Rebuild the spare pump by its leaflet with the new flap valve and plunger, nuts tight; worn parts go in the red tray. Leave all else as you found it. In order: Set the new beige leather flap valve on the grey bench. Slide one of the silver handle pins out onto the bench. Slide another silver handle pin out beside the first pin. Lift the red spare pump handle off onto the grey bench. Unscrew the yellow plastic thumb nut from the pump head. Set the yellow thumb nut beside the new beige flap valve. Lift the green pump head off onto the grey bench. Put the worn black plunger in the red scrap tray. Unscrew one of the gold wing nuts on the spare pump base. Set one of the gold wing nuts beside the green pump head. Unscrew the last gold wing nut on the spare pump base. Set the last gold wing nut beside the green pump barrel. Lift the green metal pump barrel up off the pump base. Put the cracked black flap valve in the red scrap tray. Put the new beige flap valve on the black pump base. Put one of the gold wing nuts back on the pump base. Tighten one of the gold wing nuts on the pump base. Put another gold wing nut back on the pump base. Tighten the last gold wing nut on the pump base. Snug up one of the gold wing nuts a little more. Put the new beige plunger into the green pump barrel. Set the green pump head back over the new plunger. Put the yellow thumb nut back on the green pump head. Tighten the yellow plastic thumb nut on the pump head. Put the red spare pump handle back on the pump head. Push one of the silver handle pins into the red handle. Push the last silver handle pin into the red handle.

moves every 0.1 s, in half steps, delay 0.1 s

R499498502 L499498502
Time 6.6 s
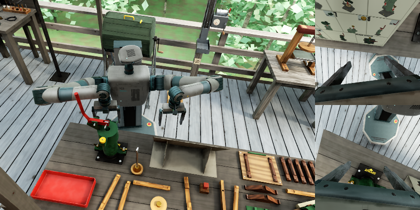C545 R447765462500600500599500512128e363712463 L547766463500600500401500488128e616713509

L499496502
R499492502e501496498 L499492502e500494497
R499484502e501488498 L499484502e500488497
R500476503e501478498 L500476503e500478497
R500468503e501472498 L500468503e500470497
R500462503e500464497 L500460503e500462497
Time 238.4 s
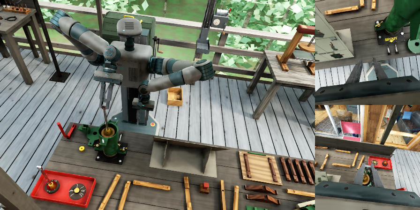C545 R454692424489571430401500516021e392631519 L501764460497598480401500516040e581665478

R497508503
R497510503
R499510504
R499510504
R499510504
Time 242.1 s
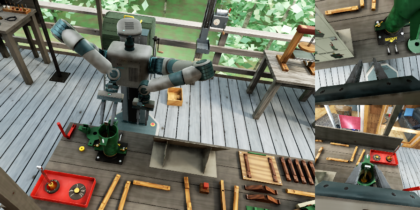C545 R454723424489571431401500516046e395638509 L501764460497598480401500516040e581665478

R501440533502496501500
R497436540506492505500
R486456544514482515500
R475484547524470524500
R457516553533458532500
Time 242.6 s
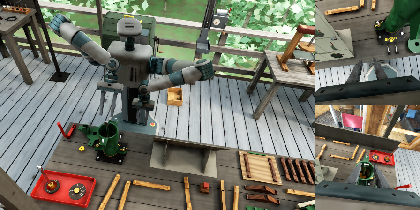C545 R453712431489574433401494509046e391634515 L501764460497598480401500516040e581665478

R442538558539448534516e425528498
R425560565542440534500e410540494
R418576570543438530500e403552490
R415590567540438527500e402564484
R418596561538440523500e408570484
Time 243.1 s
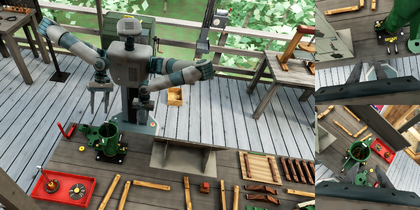C545 R439724444493588453410474464062e375640516 L501764460497598480401500516040e581665478

R420602555537440519500e414574483
R423604552535440517500
R426608552534440513500
R430608550533440510500
R437608546533442508500
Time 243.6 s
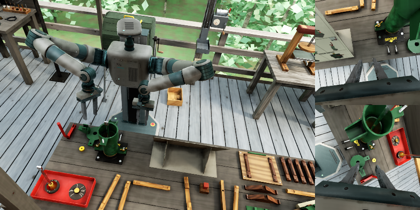C545 R422747455497597476441479422062e355655513 L501764460497598480401500516040e581665478

R443604541530442505500e449582482
R454594534527446502500e462572483
R467580529524454500500
R479566521517466499500
R487556512511478499500
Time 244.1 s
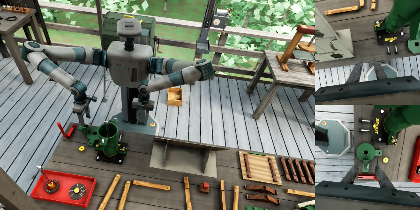C545 R411768463500600497477497403062e344673509 L501764460497598480401500516040e581665478

R493544508
R497534503
R500520503
hold
hold
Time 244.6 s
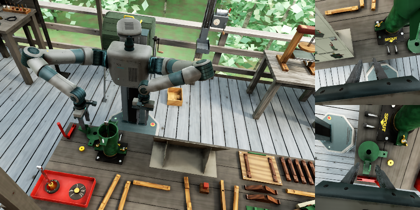C545 R410776464500600500484500401062e342679506 L501764460497598480401500516040e581665478

hold
hold
hold
R502498501
R503498500
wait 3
R500518503
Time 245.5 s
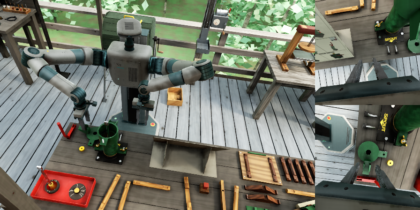C545 R410776463500600500484500401062e343679506 L501764460497598480401500516040e581665478

R500538503
R500558503e506528478
R502564501e508530475
R502562501
R500558503
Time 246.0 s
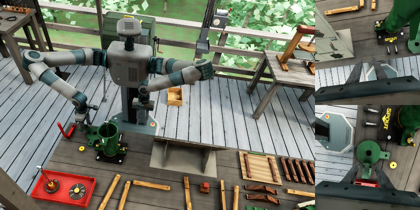C545 R410786463500600500484500401062e343683503 L501764460497598480401500516040e581665478

R500546503
R500536503
hold
hold
R502500501
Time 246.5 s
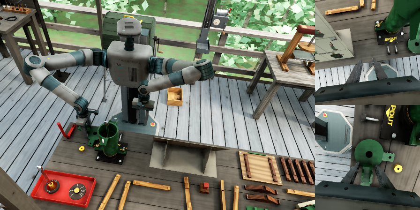C545 R410795463500600500484500401062e344689500 L501764460497598480401500516040e581665478

R500498503500500500460
R500498503500500500460
R499498502500500500460
R500498500500500500490
R500498500500500500490
R500498500500500500490
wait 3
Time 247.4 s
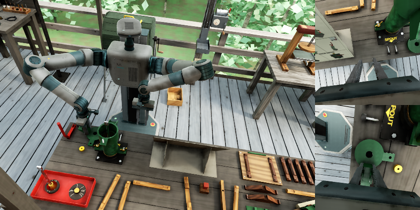C545 R410795463500600500484500401032e344689500 L501764460497598480401500516040e581665478

hold
R500476503
R502454501
R501426498e503456518
R504410495e502450523
R508390488
R511380478
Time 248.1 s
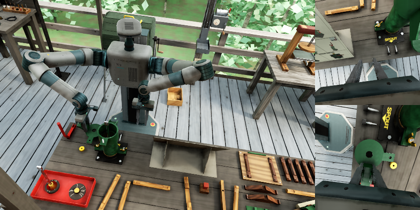C545 R410784463500600501484501401032e344683503 L501764460497598480401500516040e581665478

R515370471
R516370466e522448511
R517368465e529444509
R519368466e534446506
R520368465e537450503
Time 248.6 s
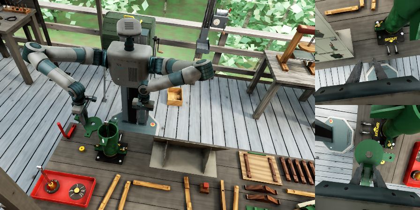C545 R413757456500600501484501401032e347672506 L501764460497598480401500516040e581665478

R524370463e542454497
R527372460e549456492
R531374455e556458488
R535378454e564460481
R542380449497500500500e573462476
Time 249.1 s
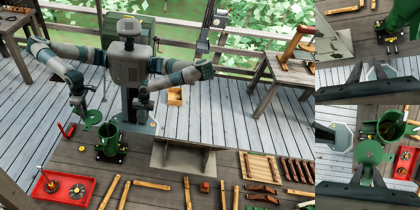C545 R419730447500600501484501401032e357661506 L501764460497598480401500516040e581665478

R553390445e586468468
R564402442e599474462
R578424438e610486453
R586446437e614496448
R580474448e599508453
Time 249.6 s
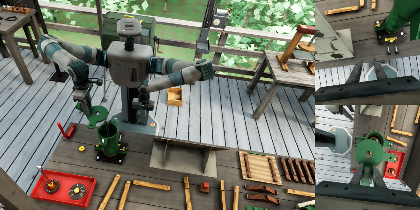C545 R432709434500600501484501401032e376654500 L501764460497598480401500516040e581665478

R563496462e574512464
R535514480e537516476
R514518493e512514486
R502512501e499510492
Re498506496
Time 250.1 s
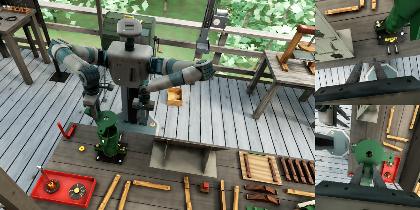C545 R443711427499600500484500401032e390655493 L501764460497598480401500516040e581665478

R499496504
hold
hold
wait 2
R496492505
hold
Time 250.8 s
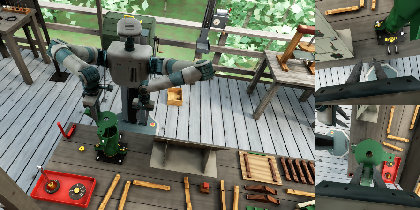C545 R443711427499600500484500401032e390656493 L501764460497598480401500516040e581665478

hold
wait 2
R499496504500498497500
R500498506498498496500
R500502506498498496500
R499504504
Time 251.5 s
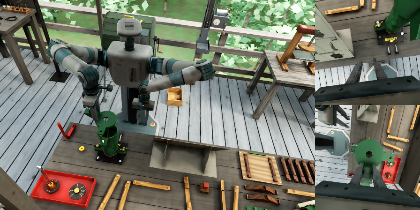C545 R443712427500600500485500401032e389656493 L501764460497598480401500516040e581665478

R499506504
R500508503
R500508503
R499508504
R499506504
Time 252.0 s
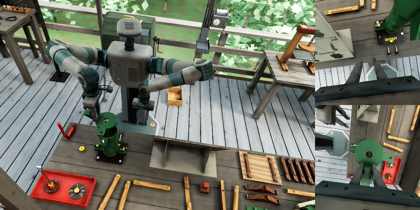C545 R443714427501600500485500401032e387657492 L501764460497598480401500516040e581665478

R499506504
R499506504
R497508503
R499508502
R500508503
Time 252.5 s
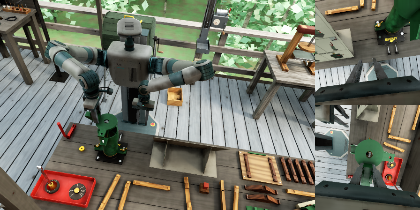C545 R443718427501600500485500401032e386658492 L501764460497598480401500516040e581665478

R500506503
R499506504
R499506504
R499508504
R500508503
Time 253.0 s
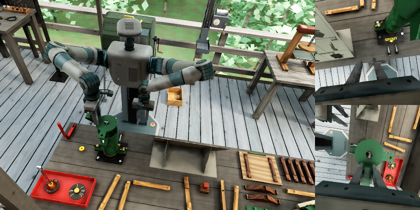C545 R443721427501600500485500401032e385659491 L501764460497598480401500516040e581665478

R500508503
R500506503
R499506504
R499506504
R499508504
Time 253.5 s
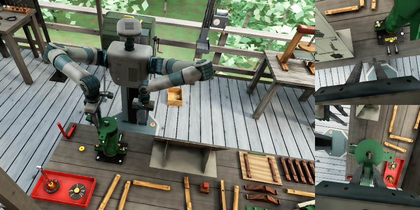C545 R443724427501600500485500401032e385660491 L501764460497598480401500516040e581665478

R500508503
R500508503e504504495
R500506503
R499506504
R499506504
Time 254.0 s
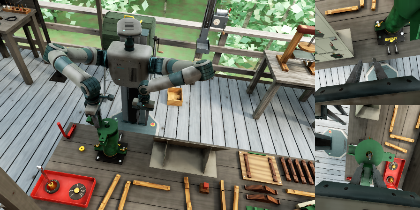C545 R443727427501600500485500401032e384661491 L501764460497598480401500516040e581665478

R499508504
R499508504
R499508504
R499506504
R499506504
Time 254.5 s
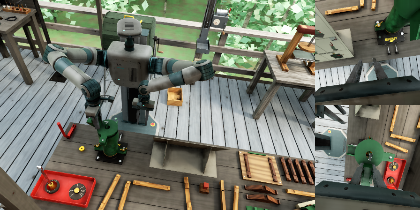C545 R443730427501600500485500401032e383662490 L501764460497598480401500516040e581665479

R499506504
R499508504
R499508504
R499506504
R499504504
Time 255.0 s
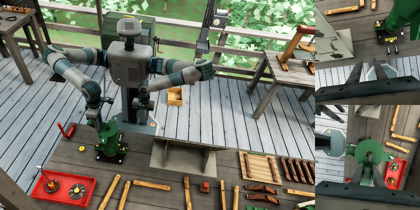C545 R443733427501600500485500401032e383663490 L501764460497598480401500516040e581665479

hold
R497494503
hold
hold
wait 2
R500494503
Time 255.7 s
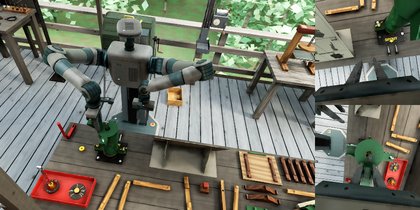C545 R443733427501600500485500401032e383664489 L501764460497598480401500516040e581665478

R500498503500500500530
hold
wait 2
R497498503
R497480503
R499456504
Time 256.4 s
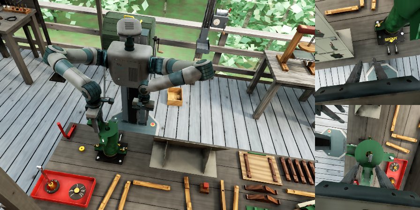C545 R443733427501600500485500401062e383664489 L501764460497598480401500516040e581665478

R500432503
R500420503
R497416503
R499416504500500500484
R497426521500494500500
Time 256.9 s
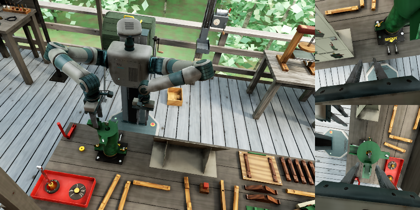C545 R443720427501600500485500401062e386659491 L501764460497598480401500516040e581665478

R496442541500486500500e495472524
R489468570500472500500e463474534
R481498595500462500500
R468528604500450500500
R452554601500442500500
